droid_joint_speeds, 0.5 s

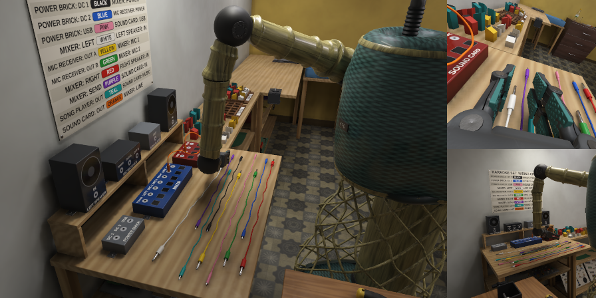R joints 114 -12 0 110 -54 -67 -6, 540 -336 69, -36 -86 -37, -92 38 0, 33. Torso joints 671. Base. Camera 741 909 762, -14 -87 -46, -99 15 2

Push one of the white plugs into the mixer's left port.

[-0.12, -0.01, -0.02, -0.11, 0.02, 0.00, 0.01, 0.81, 0.000, 0.000, 0.000, 0.000]
